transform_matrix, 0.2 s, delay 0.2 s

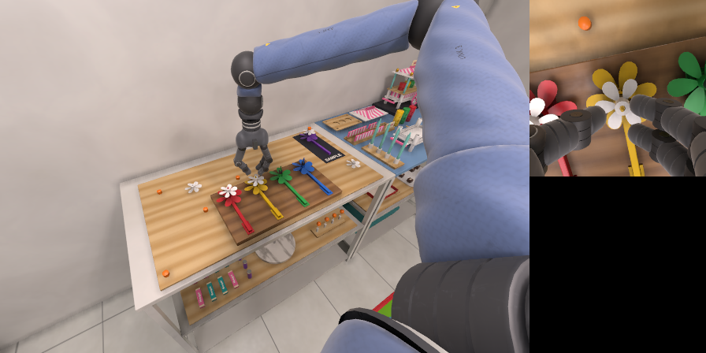R 718 -306 130, 0 -1 -100, -21 -98 1, 21, tips 0 -23 177, 15 21 178, -15 21 178. Base. Head -28 41. Camera 131 -46 659, 66 -35 -66, -47 -89 0
matrix: 0.978 -0.210 0.000 0.718 -0.210 -0.978 -0.007 -0.306 0.001 0.006 -1.000 0.130; gripper: 0.021; thumb: 0.000 -0.023 0.177; index: 0.015 0.021 0.178; middle: -0.015 0.021 0.178
base: 0.000 0.000 0.000
head: -0.484 0.718

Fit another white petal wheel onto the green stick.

matrix: 0.967 -0.255 -0.011 0.757 -0.255 -0.967 -0.020 -0.243 -0.006 0.022 -1.000 0.119; gripper: 0.017; thumb: 0.000 -0.019 0.176; index: 0.015 0.019 0.178; middle: -0.015 0.019 0.178
